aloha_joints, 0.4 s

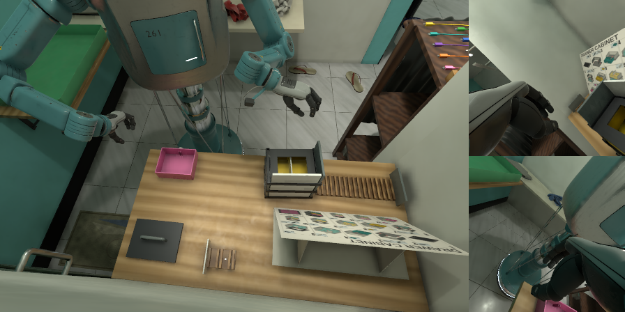R joints 58 57 -81 109 101 -86 -106, 275 -245 164, 0 0 -100, -90 44 0, 48, tips 15 15 124, 21 78 125, 4 78 125. L joints 15 27 -26 126 -39 -112 66, 425 363 276, 24 42 -87, -43 -76 -49, 17, tips 15 -31 124, 21 -63 126, 4 -63 125. Torso joints 419. Base. Camera 851 84 878, -48 5 -88, 20 98 -6
[0.264, 0.477, -0.453, 2.192, -0.687, -1.956, 1.152, 0.17, 0.015, -0.031, 0.124, 0.021, -0.063, 0.126, 0.004, -0.063, 0.125, 1.004, 0.991, -1.406, 1.907, 1.765, -1.496, -1.842, 0.50, 0.015, 0.015, 0.124, 0.021, 0.078, 0.125, 0.004, 0.078, 0.125, 0.419, 0.000, 0.000, 0.000]

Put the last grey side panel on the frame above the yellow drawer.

[0.264, 0.477, -0.453, 2.193, -0.687, -1.957, 1.152, 0.18, 0.015, -0.032, 0.124, 0.022, -0.063, 0.126, 0.004, -0.063, 0.125, 1.004, 0.991, -1.407, 1.909, 1.765, -1.496, -1.840, 0.50, 0.015, 0.015, 0.124, 0.021, 0.077, 0.125, 0.004, 0.078, 0.125, 0.419, 0.080, 0.072, 0.085]
